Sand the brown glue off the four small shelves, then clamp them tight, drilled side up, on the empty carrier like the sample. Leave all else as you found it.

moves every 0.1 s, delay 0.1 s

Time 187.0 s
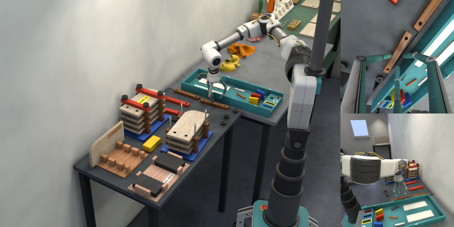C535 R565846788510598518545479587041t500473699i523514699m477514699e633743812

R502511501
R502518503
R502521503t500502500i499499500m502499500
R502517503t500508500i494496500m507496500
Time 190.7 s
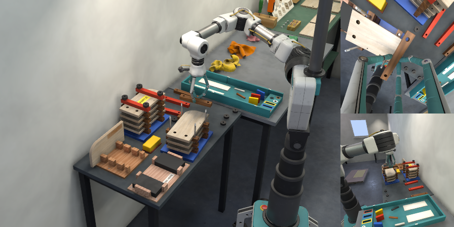C535 R535805723500600500544500590017t500478699i506509696m494509696e594727790

R496499488
R494501484
R494503484
R496505489
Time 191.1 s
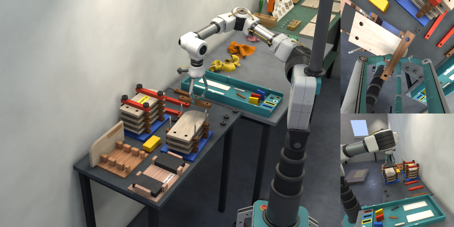C535 R533806719500600500544500590017t500478699i506509696m494509696e590726787

R498507494
R500514497499500501500
R501521499
R501530499
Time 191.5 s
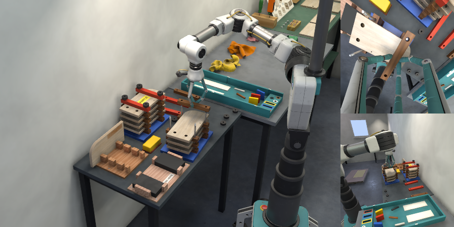C535 R533811718499600499544501590017t500478699i506509696m494509696e589728786

R501535499500500500500t500516496i492491496m508491496
R501533498t500505499i497497499m503497499
R501526499t500499500i501500500m499500500
R501515499t500499500i501500500m499500500
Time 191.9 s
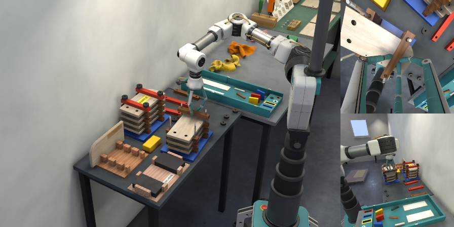C535 R533822718500600499544501590019t500477699i506510696m494510696e588734786

R501507499t500499500i502501500m498501500
Rt500499500i502501500m498501500
Rt500495500i508503501m492503501
Rt500492500i514504502m486504502
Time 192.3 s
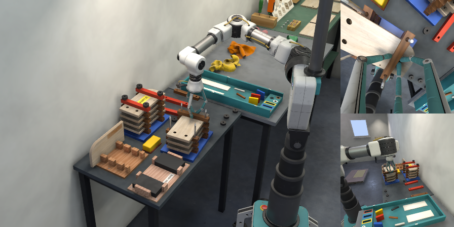C535 R533824718500600499544501590025t500474699i510512696m490512697e588735786

Rt500494500i514503502m486503502
Rt500499500i510502502
R501497499t500503500m495501501
R501486500501500499500i503500501
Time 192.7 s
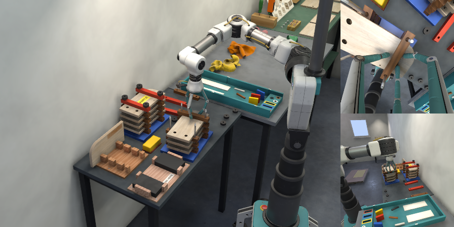C535 R533824718500600499544501590045t500469699i524515699m476515699e588735786

R500476503503501499500t500501500e501486498
R499472512504501498500e504485501
R498478524505502498500e508488505
R498492540505502497500e513496511
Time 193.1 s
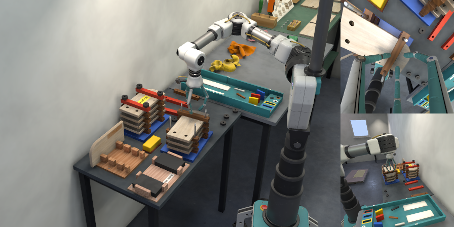C535 R532816722501600503545497589046t500471699i525514699m475515699e589730786

R497506552505502497500
R496515560505502497500
R496520563505502497500t500502500i498499500m501499500
R496523566506502497500t500505499i494496499m506496499
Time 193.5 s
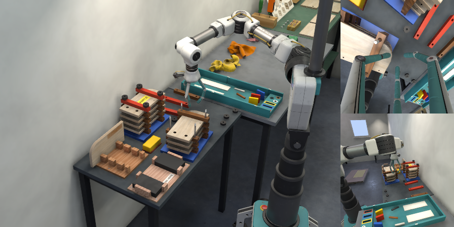C535 R531820742505600508547490588045t500471699i525514699m475515699e594732792

R496523568506502497500t500502500i499499500m501499500
R496524568506502497500e513510511
R496523566506502497500e510509508
R495522565506502498500e507508506
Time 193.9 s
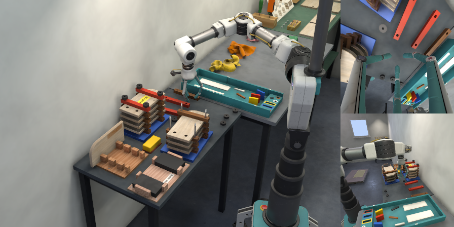C535 R529829766509599514548483586041t500473699i523513699m477514699e599736796

R495522564506502498500
R496522564506501498500
R496522564506501498500
R496522563506502498500
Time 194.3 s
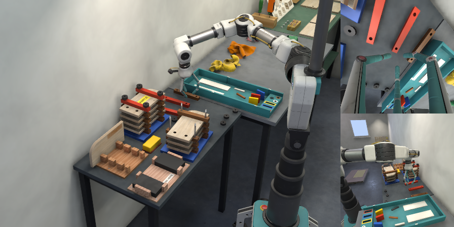C535 R527837790513597520549476584041t500473699i524513699m477514699e600739797

R496521561505502497500
R497518554505501498500
R498514543504501498500
R499508526
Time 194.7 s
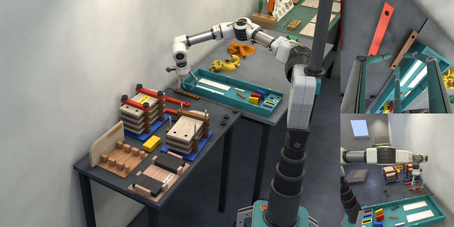C535 R525844810517595525550470581041t500473699i524513699m477514699e598744796

hold
R500500502
hold
hold
R501498499
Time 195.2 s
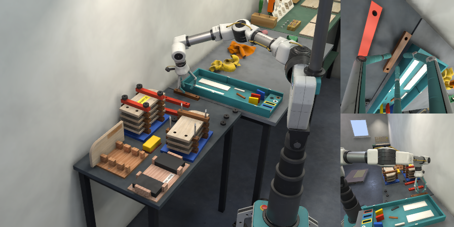C535 R525845813517595526550469581041t500473699i524513699m477514699e597745796

hold
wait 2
R502504500
R503510502
R505518504
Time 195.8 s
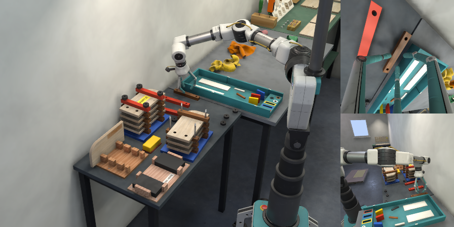C535 R525847814517595526550469581041t500473699i524513699m477514699e597746796

R505521504500500501500
R504519503497500503500
R503513501494500505500
R502506499490500507500
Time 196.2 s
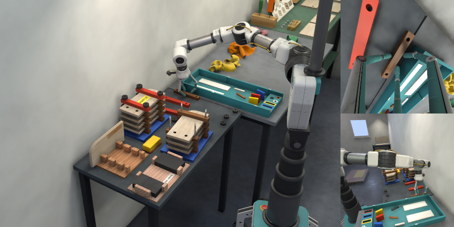C535 R526854815514596523551473581042t500473699i524513699m477514699e599750797

R501502497488500508500t500503500i498499500m501499500
R500500498489500507500t500508500i493496500m506496500
R500499498492500505500t500512500i490494500m509494500
R500498498496500503500t500505500i490495500m510494500
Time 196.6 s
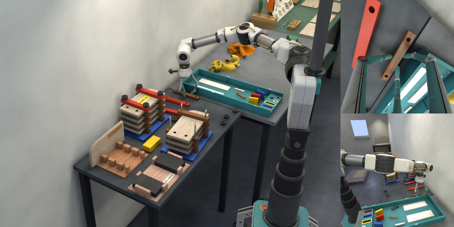C535 R525855814507599511553488584032t500478700i519512700m480512700e605752801

R501498498t500504498i496496498m504497498
R500496498t500512495i489491494m511491495
R500491497t500519493i480487490m519487491
R499479495t500520493i480487491m519487491
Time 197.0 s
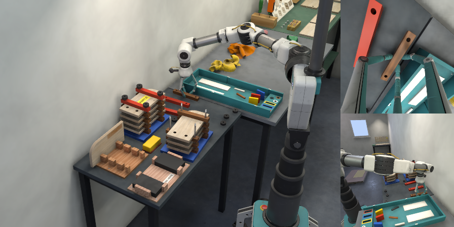C535 R525854814506599509553489584023t500479699i512511697m487511698e606751801

R499466491499499501500t500521493i483486493m517486493
R499455480i491485495m510487495e504479503
R498451467499499501500i493485496m509486496
R498455452499498500500i493484495m508485495
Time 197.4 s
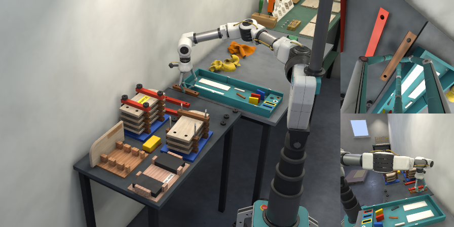C535 R524841808504600508552491585018t500479699i507510696m492510696e608745803

R498462442499498500500
R498468436i493483495m507484495
R499470434498499500500i494482495
R499469431498499500500
